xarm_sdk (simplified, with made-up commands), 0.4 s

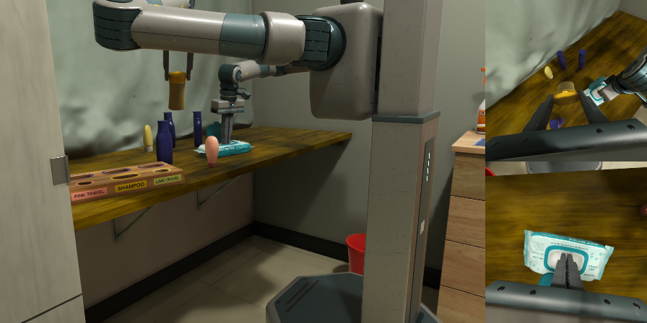R 530 10 796, 13 -3 -99, 19 98 0, 4. L 586 190 1047, 46 -33 -82, -58 -81 0, 63. Base. Camera -358 1064 1025, 59 -78 -22, -80 -61 -1
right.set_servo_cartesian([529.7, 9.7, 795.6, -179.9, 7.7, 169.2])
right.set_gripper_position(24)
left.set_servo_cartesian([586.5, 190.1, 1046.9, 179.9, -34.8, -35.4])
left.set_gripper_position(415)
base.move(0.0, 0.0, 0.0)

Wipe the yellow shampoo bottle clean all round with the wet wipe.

right.set_servo_cartesian([529.4, 8.9, 796.7, -179.9, 7.7, 169.2])
right.set_gripper_position(41)
left.set_servo_cartesian([586.5, 190.1, 1047.2, 180.0, -34.8, -35.4])
left.set_gripper_position(343)
